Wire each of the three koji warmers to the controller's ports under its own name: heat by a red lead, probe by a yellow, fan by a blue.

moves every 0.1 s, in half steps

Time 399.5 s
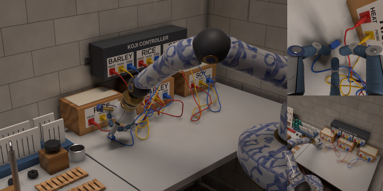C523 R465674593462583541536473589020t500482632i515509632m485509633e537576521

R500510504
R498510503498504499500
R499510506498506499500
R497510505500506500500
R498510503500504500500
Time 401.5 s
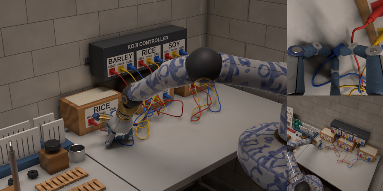C523 R464684596469585543545474585020t500482632i515509632m485509632e532588520

hold
hold
hold
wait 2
R502504501502502501500t500502501i498499500m502499500
R502508501t500501500i498499499m502499499
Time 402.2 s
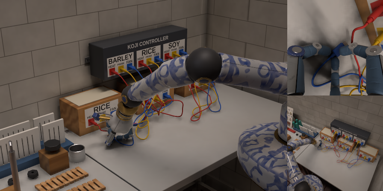C523 R464684596469585543546473585019t500483632i515509633m485509632e532589519

R501514503t500504498i495497497m505497497
R501516503t500504498i494497497m505496497
R501516503i495497497m505496497
Rt500501500i498499499m501498499
Rt500501501i499499500m501499500
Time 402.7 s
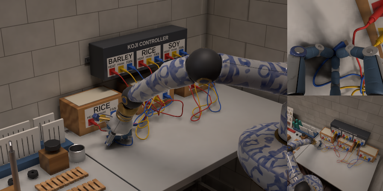C523 R463684595468584543546474585007t500487630i509506629m491506629e532589520

Rt500501501i499499500m501499500
Rt500502501i498499500m502498500
Rt500503500i497498499
Rm503497499
R501512506502500497500t500504498i496498498m504496497
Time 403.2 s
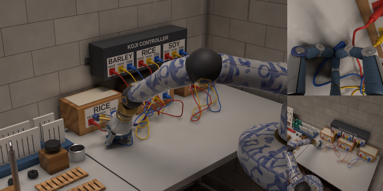C523 R464684595468585543546474585004t500489630i507504629m492506630e532589520

R502512508t500504498m505496497
R504510509502500497500t500506497i496498498m506495495
R503504507i496498499m507494495
R503494502t500506497i495498498m507493494
R505484496m508492493
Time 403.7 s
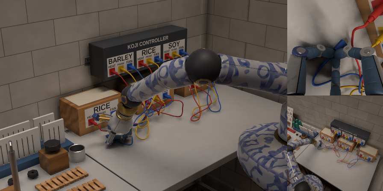C523 R464684596470585543546473585002t500490631i506503629m492506631e532589520

R507472493503498499500t500506497i496499499m507493494
R507464493t500504498i497499499m505496497
R503468495
Rt500505498i496498498m506496496
hold
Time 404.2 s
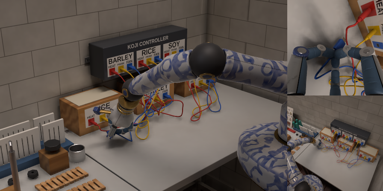C523 R465677594469585544545473585001t500490631i506503630m492505631e534584517

R502500501
hold
R505492503502502501500t500506496i494497496m508494494
R513478513506502506500
R523468531510502511500i494496496
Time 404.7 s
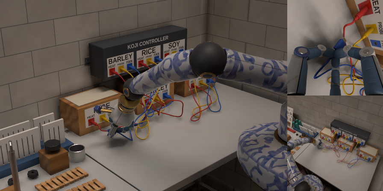C523 R466676595469584545546472584000t500491632i506503630m493505632e535583516

R532466555512502515500t500507496
R531478576514502516500
R526496587515502514500i493496495m509494493
R513512577511502512500
R499518551506502509500t500505497i495497497m506495496
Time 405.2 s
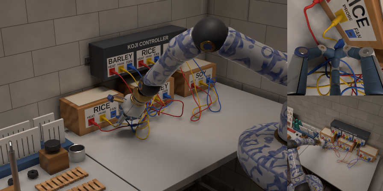C523 R473672614460573555551468580000t500492632i506503631m493505632e538570536

R494516529504500505500t500503498i498499499m504497498
hold
R499502502i497499498
Rt500504498m504497497
Rt500504497i496498497m505496496
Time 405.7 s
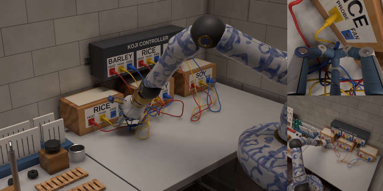C523 R472674618459571557552467579000t500492633i506503631m493505632e538571542

Rt500505497i495498497m506496496
hold
hold
hold
R501492498500502500500i495497497
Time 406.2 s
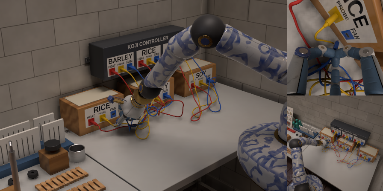C523 R472674618459571556552468579000t500492632i506503631m493505632e538571542

R501482494
R499476483501504498500
R500474474
R495480462t500505496i494497496m507496495
R499490460498500499500t500505497i495497497m506496496
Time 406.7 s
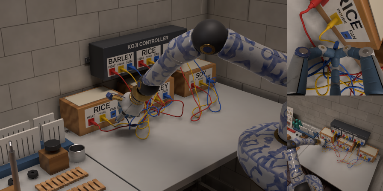C523 R472669613460571558553467578000t500492633i506503631m493504632e537572529

R497500456498500496500
R497502456496500495500
R497502456496498495500
R500504458496498495500
R500510458496498495500
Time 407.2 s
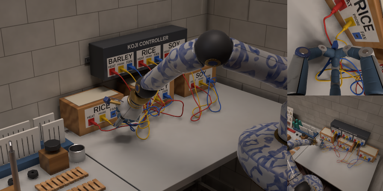C523 R471669602462574555551468579000t500492633i506503632m493504632e538576516

R498516458494498494500
R497522463493498493500
R498522466491498492500
R499520471493498493500
R501514479494498494500
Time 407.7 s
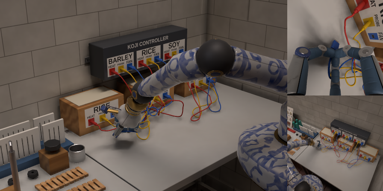C523 R470674591466580549548470582000t500492633i506503632m493504633e538581510

R499506490497498498500
hold
hold
hold
R499504497498496499500t500508494i491495493m510494492
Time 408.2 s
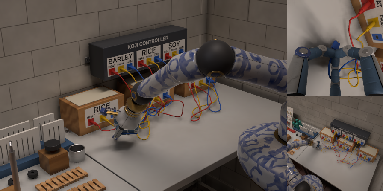C523 R470675590466581548547471583000t500492633i506503632m493504633e538581510

R498510496495492497500t500510492i488493490m513492489
R497514498493486496500
R496520495492482495500m513492489
R496520495493480493500t500511491i487493488m515491487
R494520494493480493500t500510493i488493490m513492489
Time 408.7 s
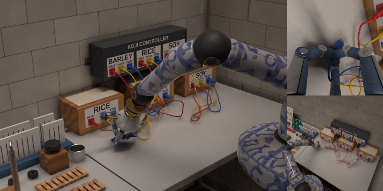C523 R469680588464585539534473590000t500493632i505503632m494504632e537576519

R494516494493482496500
R496512495495488497500
R499506497497494498500t500505495i493496493m508495493
Rt500496498i503502498m498500497
Rt500490501i509506501m491504500
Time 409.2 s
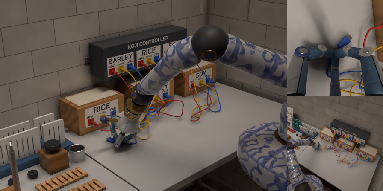C523 R469682587463587532525476594000t500492631i506503631m494504631e537574525

Rt500490502i510506502
Rt500493501
Rt500497500m496502501
hold
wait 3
R500496500
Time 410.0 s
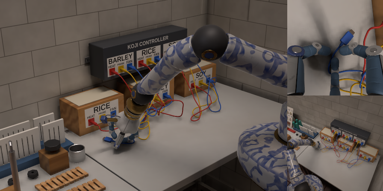C523 R469682587463587532525476594020t500482633i516509633m484509632e537574525

R500494500
R500492500
R500490500e502500489
R500492500
hold
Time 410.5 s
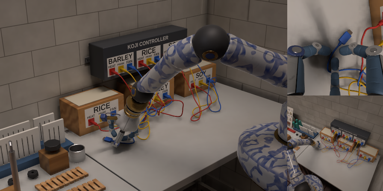C523 R468680587463587532525476594020t500482633i516509633m484509632e537574524

hold
R495500504500494500500
R490500508500490500500
R485500512500486500500
R484502511501484498500
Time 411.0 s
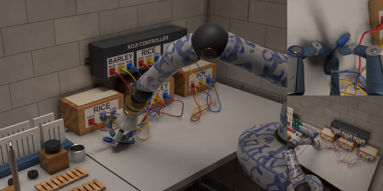C523 R467681588462587530519476595020t500482633i516509633m484509632e537574528

R483502513500484500500
R485504512500484500500
R485504512500488500500
R488510509500494500500
R492514505
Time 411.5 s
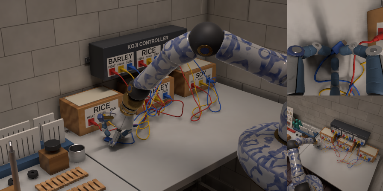C523 R462682591459588526508475597020t500482633i516509633m484509632e535575535

R498512503t500503500i497499500m502499500
R500508500t500502499i498499498m502499499
R500508500t500504498i495497497m505498498
R500508500t500504500i496498500m503498500
R499510502m503498501
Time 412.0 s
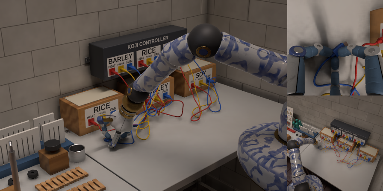C523 R462684591459587525508476597012t500486631i512507631m488507631e535576536

Rt500503502i498499502
Rt500499500i499499499m501499499
Rt500501498i497498497m504497497
R499510502500498500500t500502497i496497496m504497496
Rt500503498i495497498m505497497
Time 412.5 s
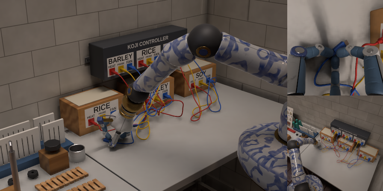C523 R462684591458587525508476597009t500487631i510506630m490506631e535576537

hold
Rt500502500i497499500
hold
R499506502t500503499i498499500m504496498
R498502503502502501500t500505498i496498498m506495496
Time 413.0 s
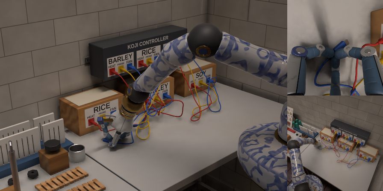C523 R462685591458587525507476597003t500489630i507504628m492506630e535576537

R498500503m506495495
R498496503t500506497i495497498m507494495
R502488501502500501500m508494494
R503480499t500504498i498499500m505496496
R507474497i497499499m506496496
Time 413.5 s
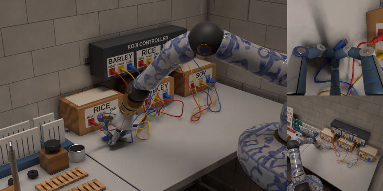C523 R462682592458587526508475597002t500490631i505503629m492505631e536575536

R508466495
R508464495
R504476498
R502492501
hold
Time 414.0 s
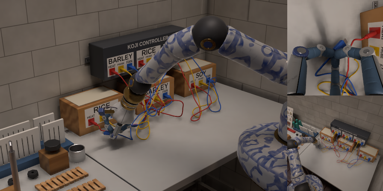C523 R463676591458587526508475597002t500490631i505503629m492505632e538570534

hold
R506492506501506503500
R514484516502512504500
R523476528505520508500
R525476539505524510500
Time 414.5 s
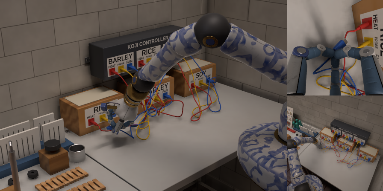C523 R466672595457584532519474595002t500490632i505503629m492505632e539568533

R524482548505526510500
R523492554506524509500
R522500556506520506500
R519502557506520506500
R512508557506518506500
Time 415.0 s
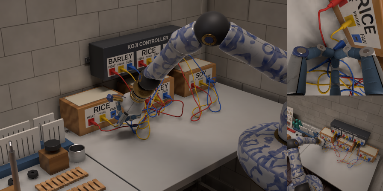C523 R472671609459580544538471588002t500490632i505503629m492505632e539568537

R503512552506516506500
R499516544
R492516528502504501500
R494510513
hold
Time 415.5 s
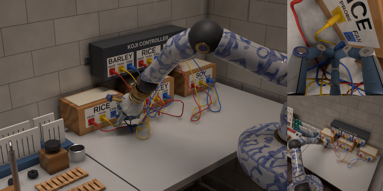C523 R471674618461578549546470584001t500490631i505503629m492505632e536574540

hold
R502500501
hold
R500500500
hold
R496498502504496498500
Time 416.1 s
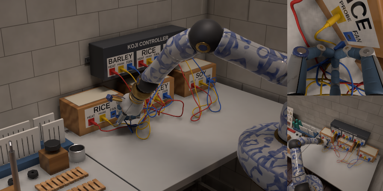C523 R471674618461578549546470584001t500490631i505503629m492505632e536574540

R495498504506492494500
R494498506507490493500
R494498506507490493500
R495498504506494494500
hold
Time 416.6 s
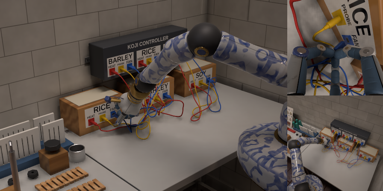C523 R470674620461577550537463585001t500490631i505503629m492505632e535577538

hold
hold
R500500500498500499500
R499500502497500498500
R497498505e494514491
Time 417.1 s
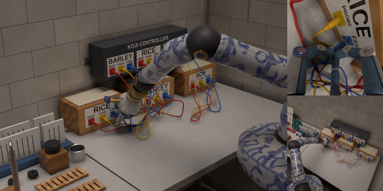C523 R469674620462578550537464585001t500490631i505503629m492505632e534578537

R497498508499500497500e494514494
R494500506e496510500
R494500506e498506503
R497500505e498504503
Rt500505497i496498498m507496495e499504502
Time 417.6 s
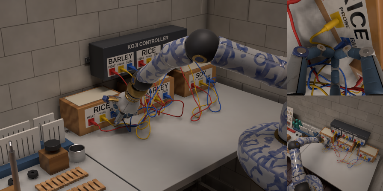C523 R468674621463579549537463586001t500490631i505503629m492505632e533580537

Rt500506497i495497497m508495494
Rt500507496i494497496m509495493
R498500503501500503500t500508495i493496495m511494492
R497500505507500507500t500509494i492495493m512493490
R497502508513500513500i491495493m513493490
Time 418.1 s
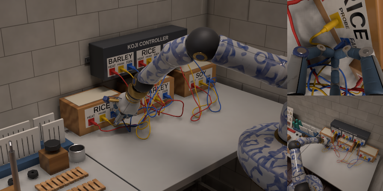C523 R468674621461577551537463585001t500490632i505503629m491505632e534579538

R498502511517500515500
R497496512516502512500e530460587
R493492512511500509500e517482556
R490494513e504500524
R488498516e497508508
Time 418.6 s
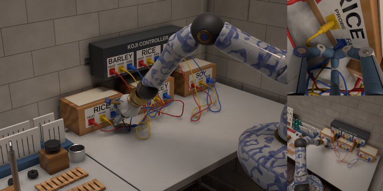C523 R467674622455568558540457581001t500490632i505502629m491505632e539572552

R488500516e495510504
R488498516
R487498518
R485498521
R499502502500500500500
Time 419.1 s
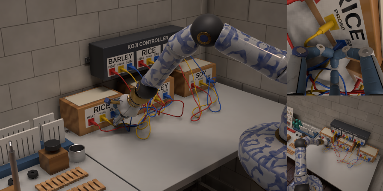C523 R467674623455568558540457581001t500489631i504502628m491504631e538573552

R499500502
hold
hold
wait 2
R501496503502502501500
R504496498
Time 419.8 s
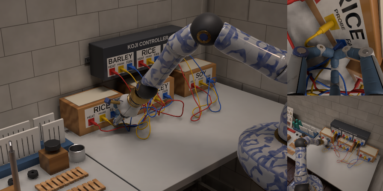C523 R467674623455568558540457581001t500490632i504502629m491504632e539572552

R506498494502500501500
R507498493
R507498493t500510493i491495493m513492489
hold
Rt500510493m513492489
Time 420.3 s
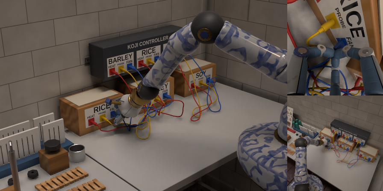C523 R468674622455567559541457581000t500491632i505503630m492505632e539571553

Ri490495492
R500498500t500510493
Ri490494492
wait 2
Rt500510493
R502500497t500508494i493496494m511493491
R505500496t500501497i500500499m503497496
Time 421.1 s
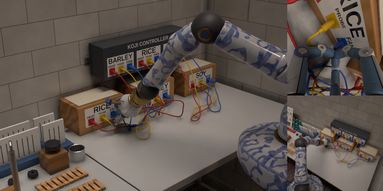C523 R468674622455567559541457581000t500491633i505503630m492505633e539571553

Rt500496500i506504502m497501500
Rt500494500i508505502m495502500
Rt500494501m494503501
Rt500497501m496502501
R500500500m499501500
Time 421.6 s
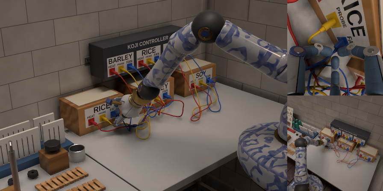C523 R469674621455567559541457581014t500485633i513507632m487507633e540570553

Rt500501500
hold
R501500498
hold
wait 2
R513484487t500496500i503501500m497501500
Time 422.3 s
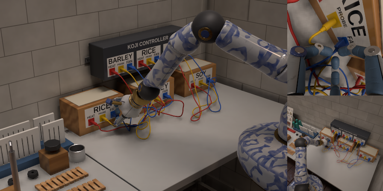C523 R469674621455567559541457581014t500486633i513508632m487508632e540570553

R528464470
R542442451t500497500i502501500
R552430438
R558424433
R563424433
